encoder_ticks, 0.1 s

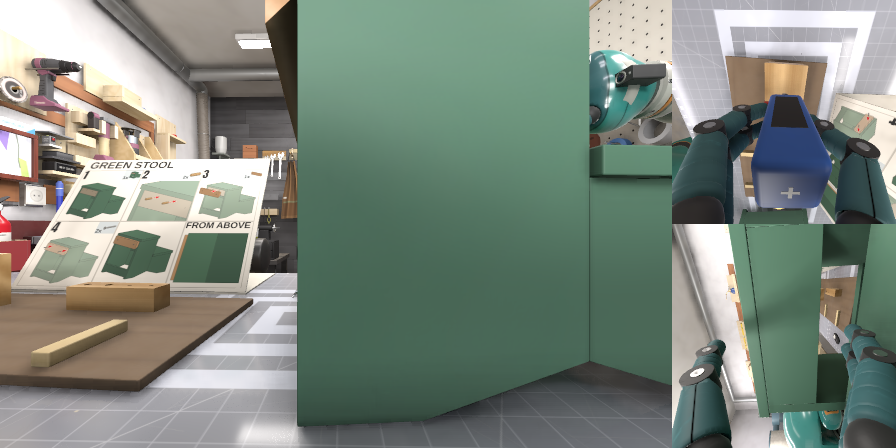R joints 94 31 -31 37 -37 94 -72, 567 2 1229, -36 93 -1, 0 -1 -100, 126, tips 0 -76 145, 12 74 147, -12 74 147. L joints 30 124 -36 54 -53 95 -19, 268 727 1130, 0 -1 -100, 93 36 0, 35, tips 0 29 145, 12 -24 146, -12 -23 146. Torso joints 461. Base. Head 25 0. Camera 188 38 1080, 91 42 0, 42 -91 0
3116,2396,1701,2473,1629,3117,1230,126,0,-76,145,12,74,147,-12,74,147,2388,3454,1634,2667,1445,3134,1834,35,0,29,145,12,-24,146,-12,-23,146,461,0,0,2048,2333,2048

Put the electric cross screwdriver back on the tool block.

3116,2396,1701,2472,1629,3117,1230,126,0,-76,146,12,74,146,-12,74,147,2390,3455,1631,2668,1448,3134,1833,29,0,30,145,12,-25,146,-12,-24,146,461,0,0,2048,2332,2049
